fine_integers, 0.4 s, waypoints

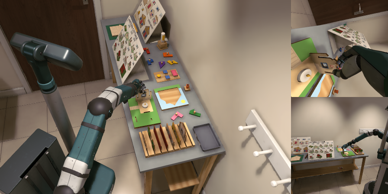R -19 765 899, 41 47 -78, -70 71 6, 18, tips 15 30 124, 21 63 125, 4 63 125. Base. Camera 461 -179 2072, -29 58 -76, 89 46 1
-1925,76506,89923,-9376,23369,4001,1773,1491,3023,12418,2116,6322,12483,420,6269,12521,0,0,0

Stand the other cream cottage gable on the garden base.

2978,77905,93923,-9284,23489,4018,1762,1583,3052,12433,2192,6401,12484,412,6287,12525,7,0,4
